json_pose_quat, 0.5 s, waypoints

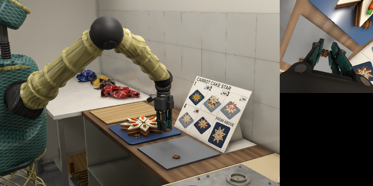R 642 -401 97, 1 -1 -100, 96 27 1, 25. Base. Camera -271 -1744 677, 49 84 -25, 86 -51 -4
{"arm": {"position": [0.642, -0.401, 0.097], "rotation": [0.005, 0.606, 0.796, 0.000], "gripper": 0.025}, "base": [0.000, 0.000, 0.000]}

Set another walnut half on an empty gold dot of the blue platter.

{"arm": {"position": [0.600, -0.201, 0.096], "rotation": [0.004, 0.493, 0.870, 0.002], "gripper": 0.023}}
